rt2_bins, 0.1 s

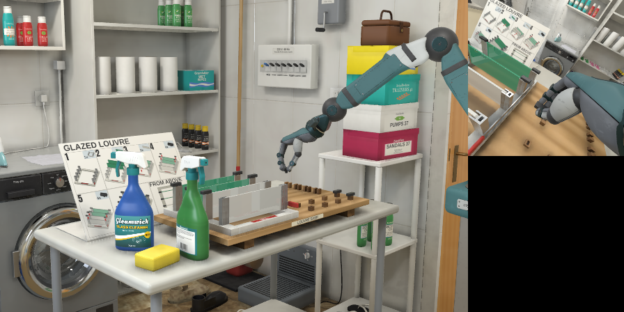R 337 -536 175, 31 -3 -95, 7 -100 5, 9, tips 16 34 124, 21 59 125, 5 57 126. Base. Camera 1723 668 520, -68 -71 -17, -72 69 1

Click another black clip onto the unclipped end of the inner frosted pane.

0 128 128 128 128 128 128 255 128 128 128 128 128 128 128 128 128 146 128 128
